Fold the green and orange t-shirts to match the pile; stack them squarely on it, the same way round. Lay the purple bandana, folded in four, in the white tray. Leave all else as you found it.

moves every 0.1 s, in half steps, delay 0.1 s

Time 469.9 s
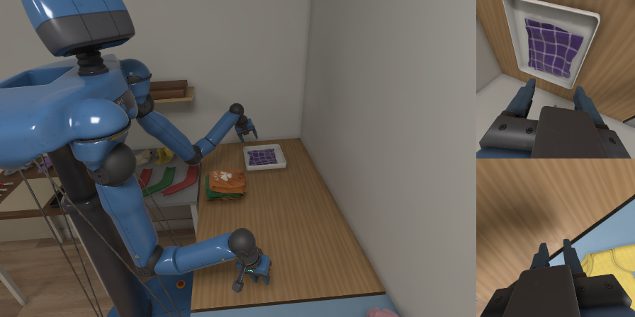C532 R513707386525596516592482466028e425682389 L509686594529589536405531499070e438669526

R498492499500500500540 L481488474499500497518
R500494500500500500540 L481488474
R500494500500500500540 L481490474501500498506
R500492500500500500534 L483490475501500498500
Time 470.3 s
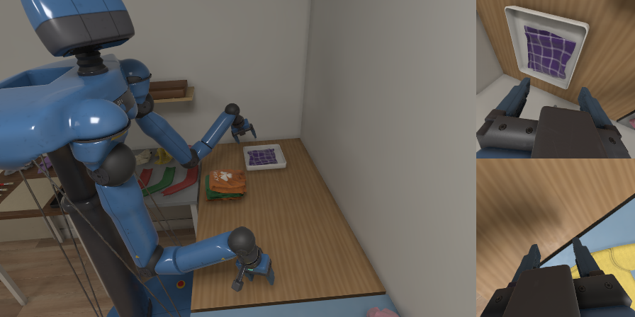C532 R513706386525596516592482466067e426682388 L506683589530588536405533499094e436672524

R500492500 L483490475
L489492484498500499500
hold
hold
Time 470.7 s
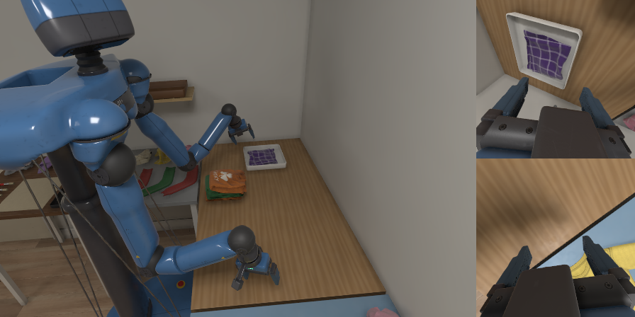C532 R513705386525596516592482466094e426682388 L503682584531588536406534499094e433674521

hold
hold
hold
R500492500e500492500 L500492500e500492500
R500480500e500480500 L500480500e500482500
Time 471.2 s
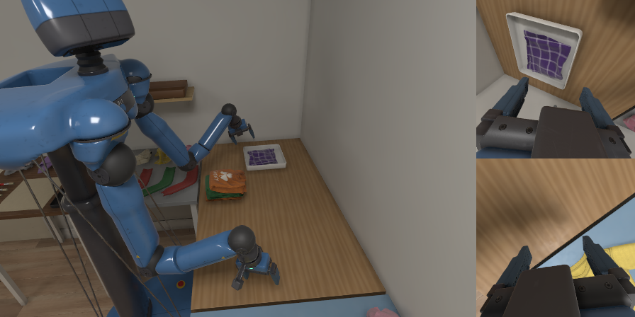C532 R513705386525596516592482466094e426681388 L503682585531588536406534499094e433673521

R500468500e500468500 L500468500e498468499
R498458499e500460500 L500458500e500460500
R498450499e503458499 L500450500e503456502
R500450500e503460499 L498450499e503458502
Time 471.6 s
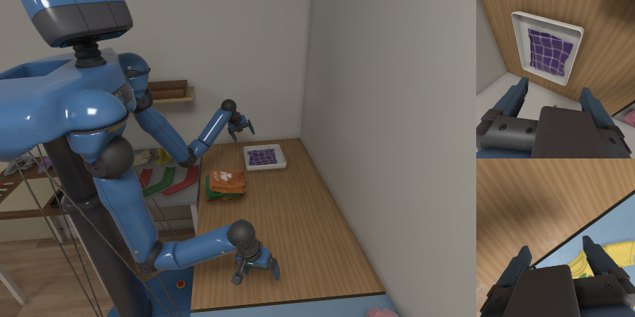C532 R512697386525596516592482466094e427673388 L503674585531588536406534499094e433664521

R500456500e503460499 L500456500e500460500
R500460500e500460500 L500460500e498460499
R500462500e500460500 L500462500e498460499
R500460500e500460500 L500460500e498460499
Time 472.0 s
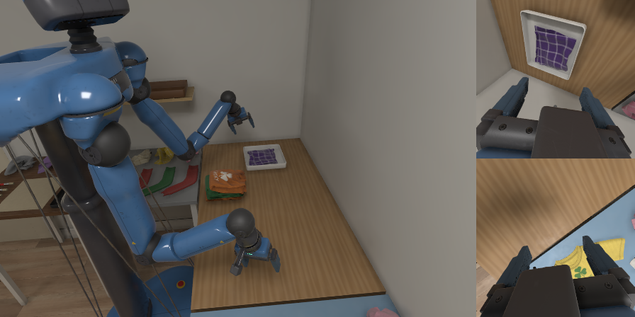C532 R513688386525596516592482466094e427666388 L503665585531588536406534499094e434658521

R500460500e500460500 L500460500e498460499
R500458500e500460500 L500458500e500460500
R500460500e499460502 L500462500e498462499
R500460500e500460500 L500460500e498460499
